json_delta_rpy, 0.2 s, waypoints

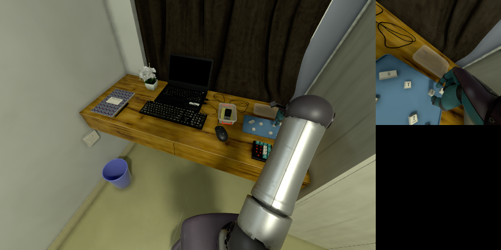R 655 -359 43, -1 1 -100, 94 -35 -1, 12, tips 15 28 125, 15 66 126, 6 43 74, -10 40 66, -22 39 59. Base. Camera 23 153 695, 68 1 -74, 1 -100 0

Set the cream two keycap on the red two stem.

{"arm": {"position": {"x": 3.2, "y": -2.3, "z": -0.4}, "rotation": {"roll": -0.8, "pitch": -0.2, "yaw": -1.6}, "thumb": {"thumb_x": -0.1, "thumb_y": 0.1, "thumb_z": 0.0}, "index": {"index_x": -0.1, "index_y": -0.4, "index_z": -0.1}, "middle": {"middle_x": -0.1, "middle_y": 0.0, "middle_z": 0.1}, "ring": {"ring_x": 0.0, "ring_y": 0.0, "ring_z": 0.1}, "little": {"little_x": 0.2, "little_y": -0.1, "little_z": -0.8}}}
